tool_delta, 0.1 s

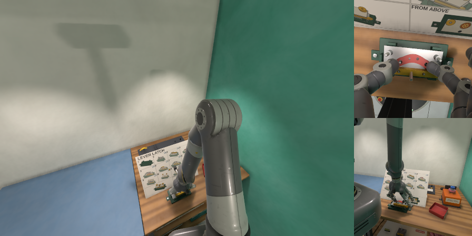R 18 838 395, -11 97 20, 89 1 46, 47, tips 0 -36 176, 30 96 176, 0 34 177, -30 102 174. Base. Camera 909, 0 56 83, 100 0 0

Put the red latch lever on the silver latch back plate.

R499500503500500500486t500509498i500500500m500487497r500506495 B500500500
